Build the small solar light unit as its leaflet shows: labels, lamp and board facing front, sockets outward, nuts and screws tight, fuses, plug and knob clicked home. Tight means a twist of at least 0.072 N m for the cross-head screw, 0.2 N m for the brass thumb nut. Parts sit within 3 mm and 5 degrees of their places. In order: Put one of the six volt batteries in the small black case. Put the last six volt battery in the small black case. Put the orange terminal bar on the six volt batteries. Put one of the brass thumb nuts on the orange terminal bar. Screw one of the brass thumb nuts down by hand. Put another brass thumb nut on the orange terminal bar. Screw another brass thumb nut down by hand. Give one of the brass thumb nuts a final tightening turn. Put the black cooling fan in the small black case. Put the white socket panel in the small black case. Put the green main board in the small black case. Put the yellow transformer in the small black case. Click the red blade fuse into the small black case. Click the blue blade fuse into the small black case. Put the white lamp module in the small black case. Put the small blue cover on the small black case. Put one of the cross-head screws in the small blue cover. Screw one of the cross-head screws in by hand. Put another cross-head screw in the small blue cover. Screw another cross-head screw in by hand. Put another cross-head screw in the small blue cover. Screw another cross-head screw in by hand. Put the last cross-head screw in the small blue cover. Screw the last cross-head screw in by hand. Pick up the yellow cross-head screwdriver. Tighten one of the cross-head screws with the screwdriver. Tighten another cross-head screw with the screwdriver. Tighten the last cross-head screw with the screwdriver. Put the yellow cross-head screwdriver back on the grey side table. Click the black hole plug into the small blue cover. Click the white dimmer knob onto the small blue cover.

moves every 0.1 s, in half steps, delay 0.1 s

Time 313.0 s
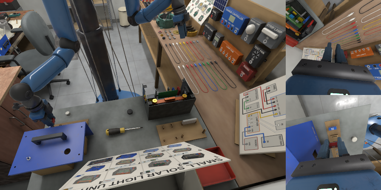C550 R377658343499600499479501598028e403594420 L559603454532593480553500585016e484594501

R495388485490500502500
R494390479489500504500
R492394475486500504500
R491410477485500505500
R491426479486500504500
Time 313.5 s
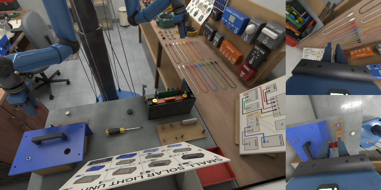C550 R376627339496599488479511597028e402594418 L559603454532593480553500585016e484594501

R495448485490500502500
R498468490
R498486496499500502500
hold
R500500500
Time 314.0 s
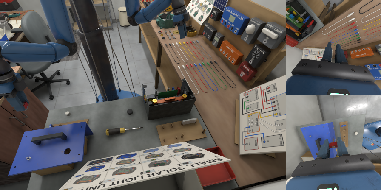C550 R375615335494598481479518596028e401593414 L559603454532593480553500585016e484594501

hold
hold
B504502500
B509505500
B516508500
B522511501
